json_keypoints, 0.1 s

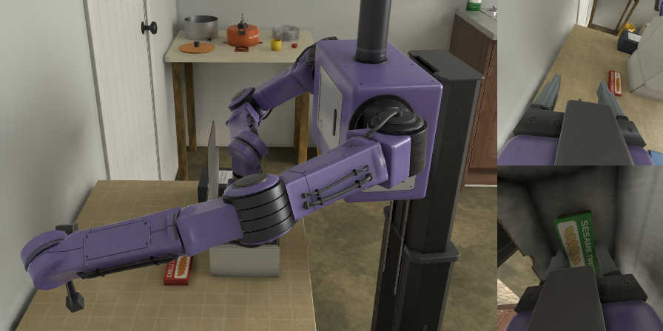R 299 -56 55, 0 -1 -100, 99 -12 0, 54. L 648 168 186, 0 -88 -47, -100 0 0, 72. Base. Camera 412 1097 816, -9 -89 -46, -99 10 0
{"right": {"points": [299.0, -55.0, 174.7, 262.0, -51.2, 54.8, 335.3, -60.2, 54.6]}, "left": {"points": [648.0, 274.4, 242.0, 602.2, 168.4, 185.8, 694.1, 168.4, 186.0]}, "base": [0.0, 0.0, 0.000]}

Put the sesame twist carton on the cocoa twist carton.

{"right": {"points": [299.1, -54.9, 174.6, 253.2, -50.0, 54.7, 344.4, -61.2, 54.5]}, "left": {"points": [648.0, 274.4, 242.0, 602.2, 168.3, 185.8, 694.1, 168.3, 186.0]}, "base": [-0.1, 0.0, 0.000]}
